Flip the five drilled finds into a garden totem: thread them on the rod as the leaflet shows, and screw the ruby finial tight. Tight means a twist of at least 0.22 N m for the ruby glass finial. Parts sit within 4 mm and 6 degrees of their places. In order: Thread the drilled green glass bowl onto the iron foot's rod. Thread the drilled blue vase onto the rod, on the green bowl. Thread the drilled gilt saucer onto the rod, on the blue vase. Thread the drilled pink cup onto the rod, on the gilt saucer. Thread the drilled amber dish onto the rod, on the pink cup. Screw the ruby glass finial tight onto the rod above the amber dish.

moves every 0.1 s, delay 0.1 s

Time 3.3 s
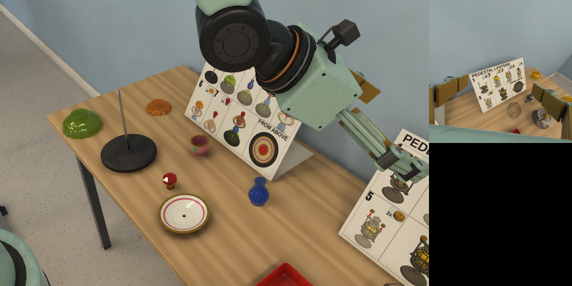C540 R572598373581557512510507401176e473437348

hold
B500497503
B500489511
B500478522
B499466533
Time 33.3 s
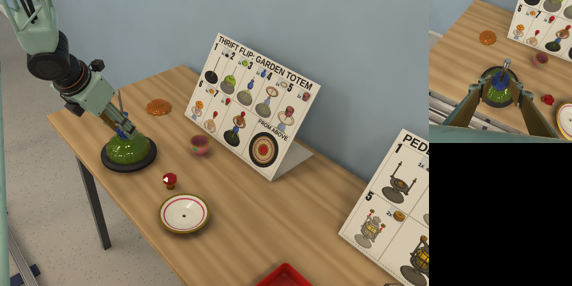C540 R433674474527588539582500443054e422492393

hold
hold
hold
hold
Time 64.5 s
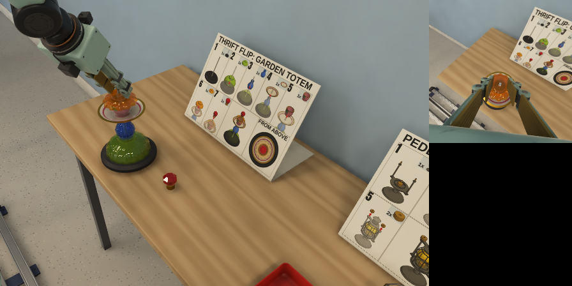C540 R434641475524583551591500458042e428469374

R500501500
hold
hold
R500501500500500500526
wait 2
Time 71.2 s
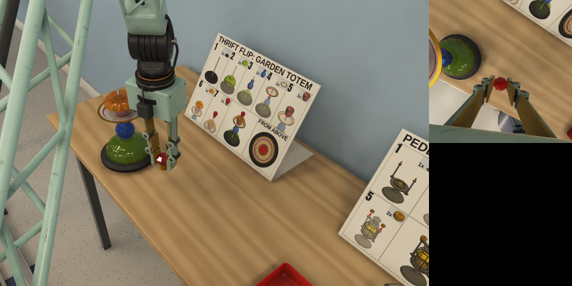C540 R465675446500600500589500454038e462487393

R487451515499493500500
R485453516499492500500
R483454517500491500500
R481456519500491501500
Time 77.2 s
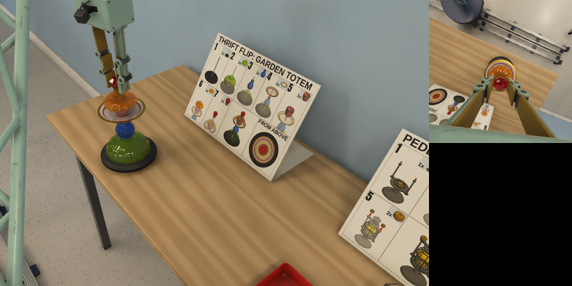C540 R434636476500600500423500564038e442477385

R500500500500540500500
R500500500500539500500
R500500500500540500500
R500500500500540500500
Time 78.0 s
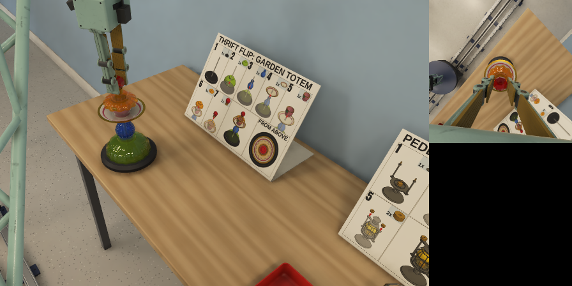C540 R434637476500600500536500593038e442477385

R500500500500539500500
R500500500500540500500
R500500500500540500500
R500500500500529500500
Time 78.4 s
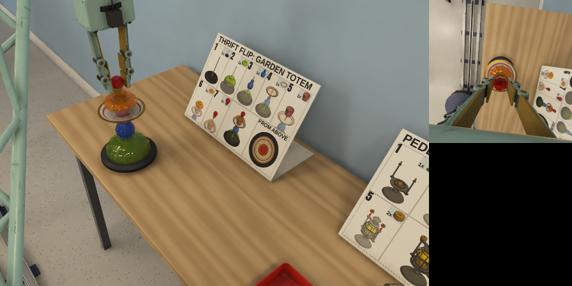C540 R434637476500600500583500556038e442477385

R500500500500512500500
R500500500500503500500
hold
R500500500500500500515
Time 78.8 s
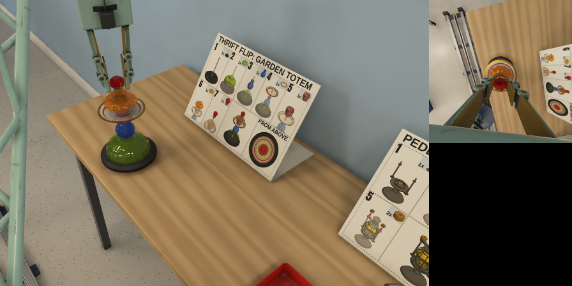C540 R434637476500600500595500532038e442477385

R500501500500501500512
hold
R500501500500500500500
hold
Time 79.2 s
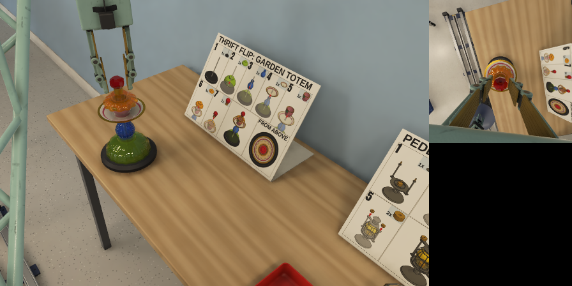C540 R434637476500600500595500531050e442478385

R500499500500489500500
R500499501500472500500
R500499500500462500500
R500500500500460500500
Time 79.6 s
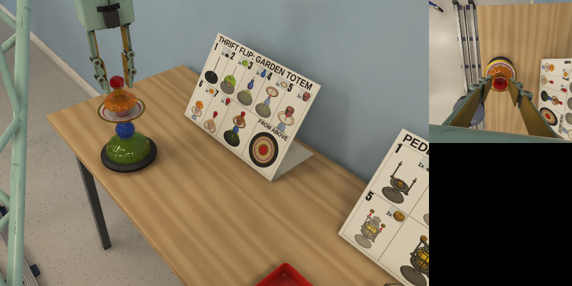C540 R434637476500600500583500556050e442478385

R500500500500460500500
R500500500500460500500
R500500500500460500500
R500500500500460500500
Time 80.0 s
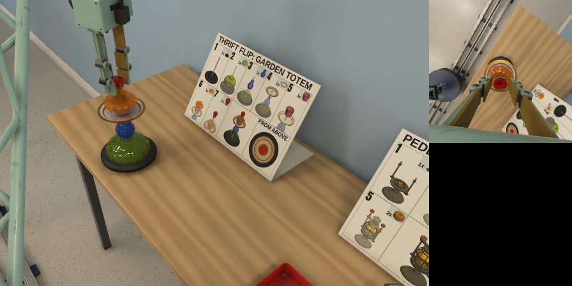C540 R434637476500600500535500594050e442477385

R500500500500460500500
R500500500500460500500
R500500500500460500500
R500500500500460500500
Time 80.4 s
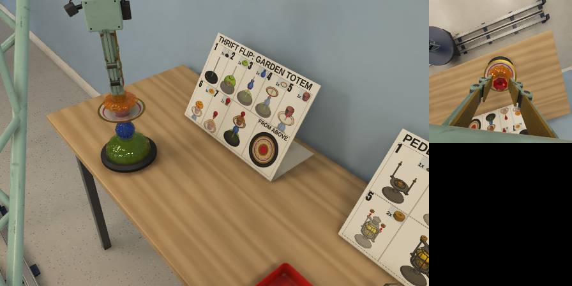C540 R434637476500600500473500596050e442477385

R500500500500460500500
R500500500500460500500
R500500500499460500500
R500500500499460500500
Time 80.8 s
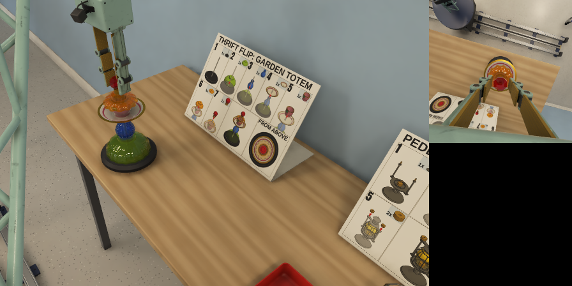C540 R434637476500600500422500562050e442477385

R500500500500460500500
R501500500500460500500
R500500500500460500500
R500501500500460500500
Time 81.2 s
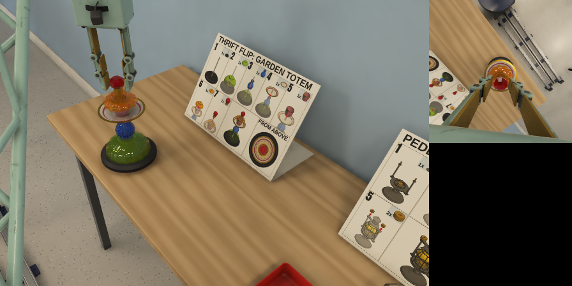C540 R434636476500600500400500505050e442477385

R500500500500461500500
R500500500500461500500
R500500500500460500500
R500500500500460500500
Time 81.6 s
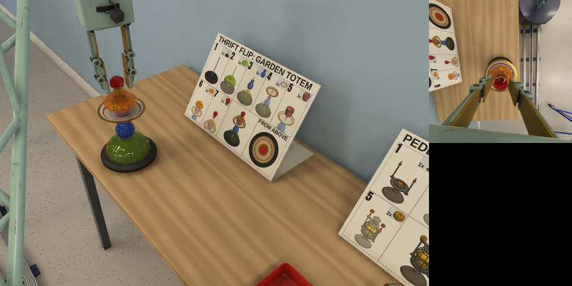C540 R434637476500600500416500446050e442477385

R500500500500460500500
R500500500500460500500
R500500500500460500500
R500500500500460500500
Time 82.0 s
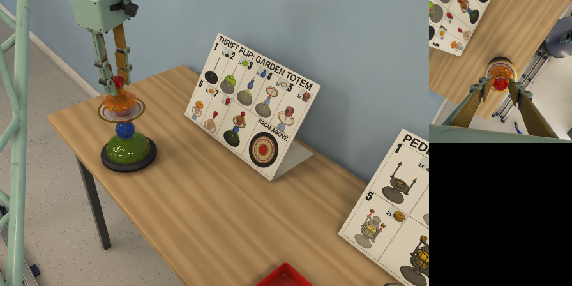C540 R434637476500600500463500407050e442477385

R500500500500460500500
R500500500500460500500
R500500500500460500500
R500500500500460500500
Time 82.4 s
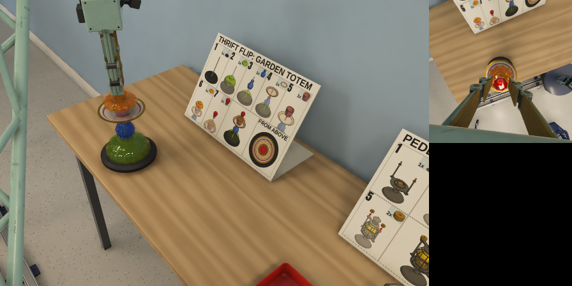C540 R434637476500600500525500403050e442477385

R500500500500460500500
R500500500500460500500
R500500500500460500500
R500500500500460500500
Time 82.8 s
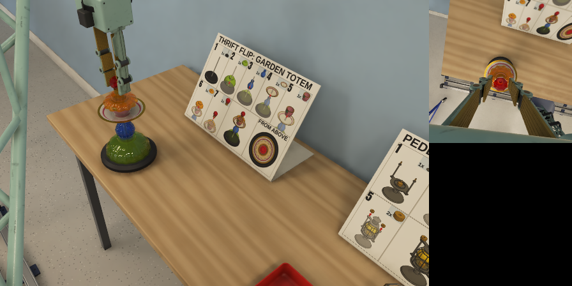C540 R434637476500600500577500436050e442477385

R500500500500460500500
R500500500500466500500
R500499500500481500500
hold
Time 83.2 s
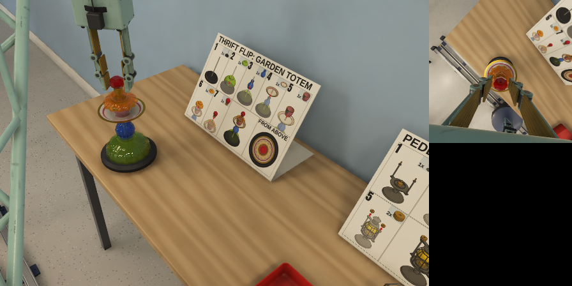C540 R434637476500600500599500485050e442477385

hold
R500501500499501500460
R500501500499500500460
R500500501500500500460
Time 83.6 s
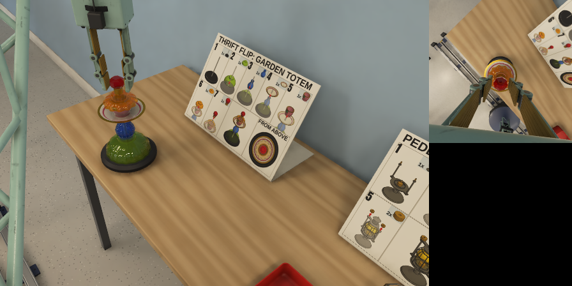C540 R434637476500600500599500486050e442477385

hold
R500500500500500500460
hold
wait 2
R500500500500517500500
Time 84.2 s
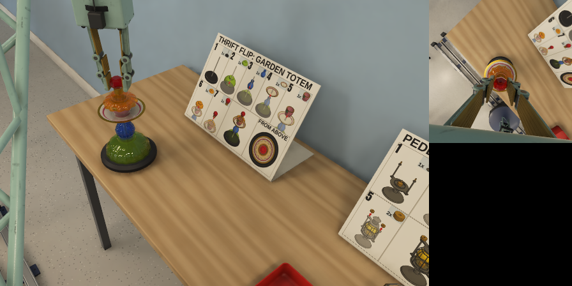C540 R434637476500600500599500486038e442478385

R500500500500535500500
R500501500500541500500
R500501500501540500500
R500501500500540500500
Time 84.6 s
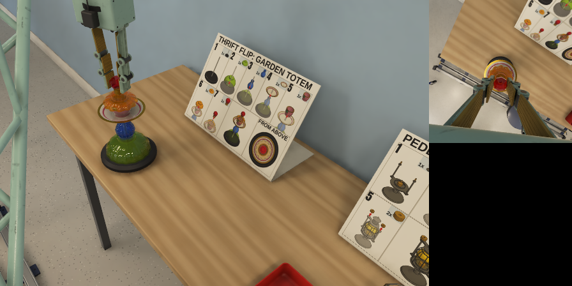C540 R434637476500600499585500447038e442478385

R500501500500540500500
R500501500500540500500
R500501500500540500500
R500501500500540500500
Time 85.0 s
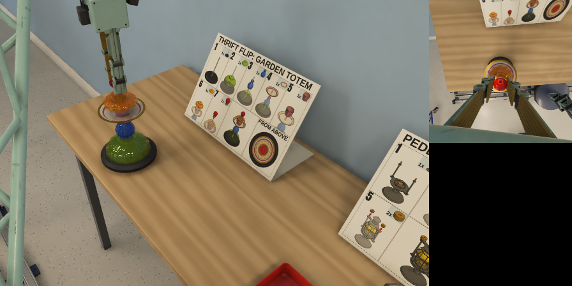C540 R434637476500600500538500407038e443478385

R500501500500540500500
R500501500500540500500
R500501500500540500500
R500501500500540500500
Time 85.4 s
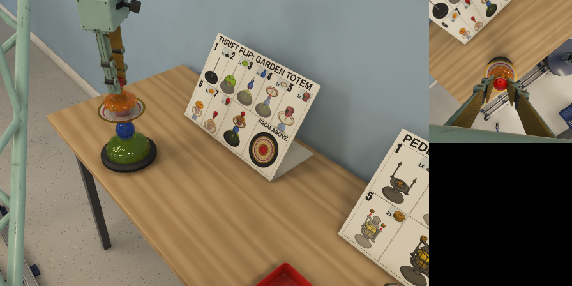C540 R435637476500600500477500403038e443478385

R500501501500540500500
R500501501500540500500
R500501501500540500500
R500501501500540500500
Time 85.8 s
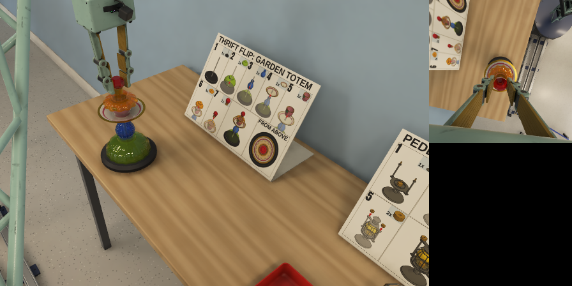C540 R434637476500600500424500435038e443478385

R500501501500540500500
R500501501500540500500
R500501501500540500500
R500501501500540500500
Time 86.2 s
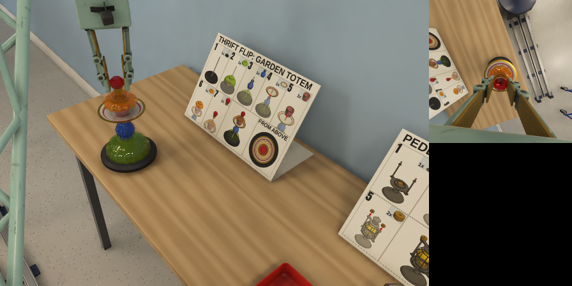C540 R434637476500600500400500491038e443477385

R500500501500540500500
R500501501500540500500
R500501501500540500500
R500501501500540500500
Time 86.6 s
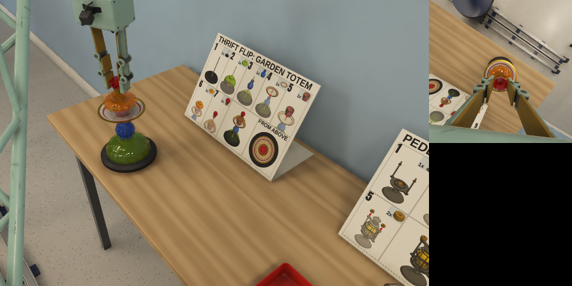C540 R434637476500600500414500551038e443477385

R501501501500540500500
R501501501500540500500
R501501501500540500500
R500500501500540500500
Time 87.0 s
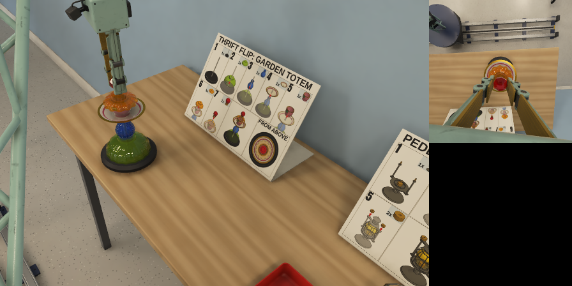C540 R434637476500600500459500591038e442477385

R500501500500540500500
R501501500500540500500
R501501500500540500500
R501501500500540500500
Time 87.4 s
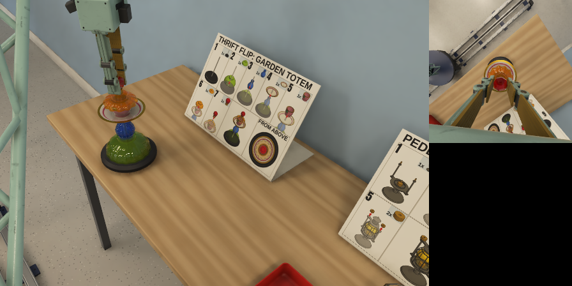C540 R434637476500600500521500598038e442477385

R501501500500540500500
R501500500500540500500
R500500500500540500500
R500501500500540500500
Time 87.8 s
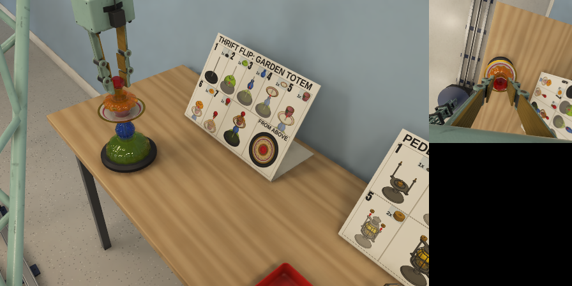C540 R434637476500600500574500568038e442477385

R500500500500529500500
R501500500500513500500
hold
hold
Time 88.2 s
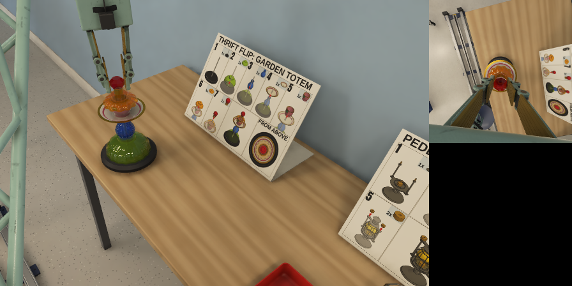C540 R434637476500600500595500531038e442478385

R500500500500500500514
R500500500500500500512
hold
hold
hold
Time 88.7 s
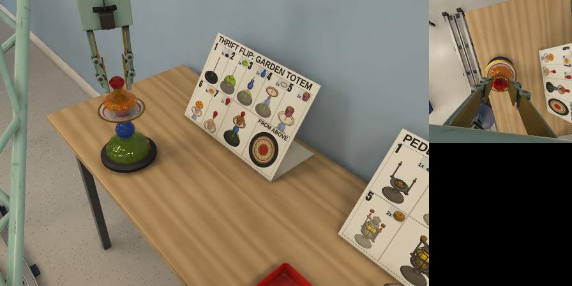C540 R434637476500600500595500531051e442478385

hold
R500500500500496500500
R500500500500481500500
R500500500500466500500
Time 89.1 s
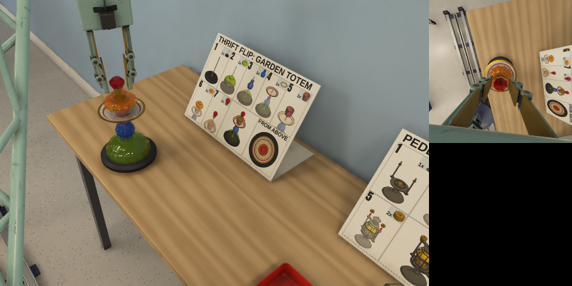C540 R434637476500600500593500537050e442478385

R500500500500460500500
R500500500500460500500
R500500500500460500500
R500500500500460500500
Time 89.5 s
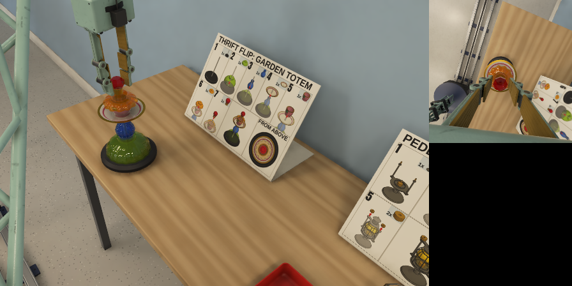C540 R434637476500600500556500583050e442477385

R500500500500460500500
R500500500500460500500
R500500500499460500500
R500500500499460500500
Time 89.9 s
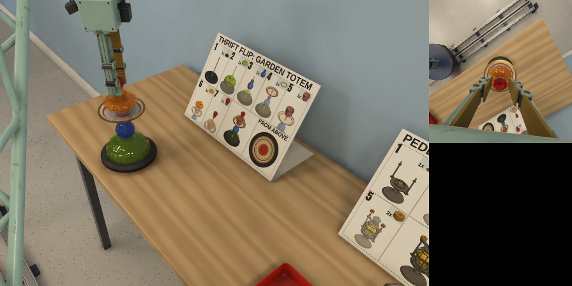C540 R434637476500600500496500600050e442477385

R500500500500460500500
R500500500500460500500
R500500500500460500500
R500500500500460500500
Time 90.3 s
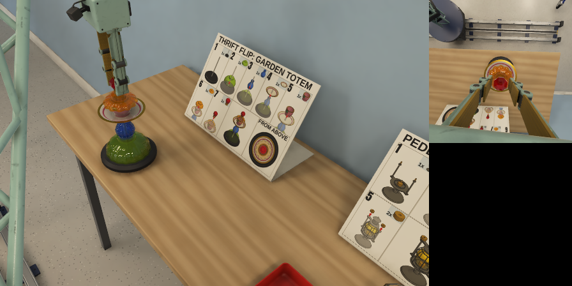C540 R434637476500600500439500579050e442478385

R500500500500460500500
R500500500500460500500
R500500500500460500500
R500500500500460500500
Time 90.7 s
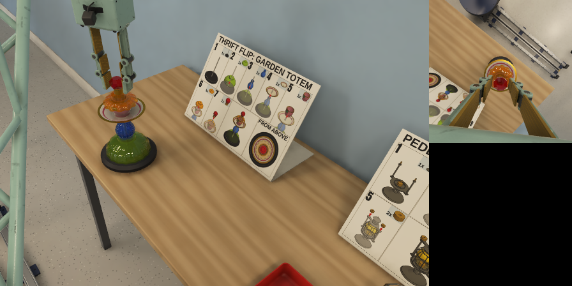C540 R434637476500600500404500528050e442478385

R500500500500460500500
R500500500500460500500
R500499500500460500500
R500500500500460500500
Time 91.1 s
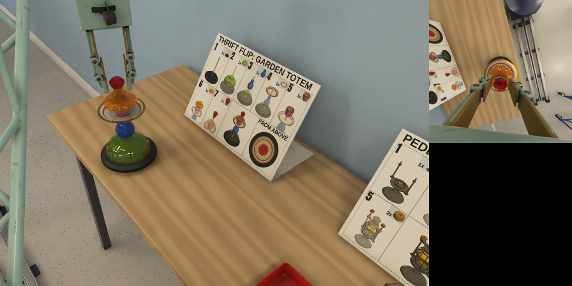C540 R434637476500600500406500467050e442477385

R500501500500460500500
R500500500500460500500
R500500500500460500500
R500500500500460500500
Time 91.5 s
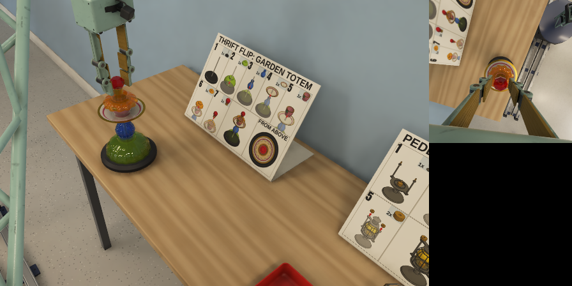C540 R434637476500600500443500418050e442477385

R501500500500460500500
R501500500500460500500
R500500500500460500500
R499500500500460500500
